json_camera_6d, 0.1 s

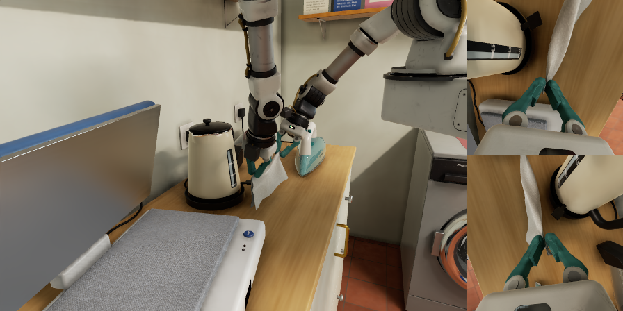R 139 -10 891, -48 87 0, -82 -45 36, 2. L 56 39 764, -7 81 59, 83 37 -41, 1. Camera 409, -5 -95 -32
{"right": {"position": [0.139, -0.010, 0.891], "rotation": [-0.316, -0.173, -0.933, -0.815, -0.453, 0.360], "gripper": 0.002}, "left": {"position": [0.056, 0.039, 0.764], "rotation": [0.547, -0.460, 0.699, 0.834, 0.373, -0.407], "gripper": 0.001}}

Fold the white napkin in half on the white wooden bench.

{"right": {"position": [0.143, 0.009, 0.899], "rotation": [-0.312, -0.173, -0.934, -0.794, -0.492, 0.356], "gripper": 0.004}, "left": {"position": [0.058, 0.058, 0.773], "rotation": [0.565, -0.453, 0.690, 0.820, 0.400, -0.408], "gripper": 0.000}}
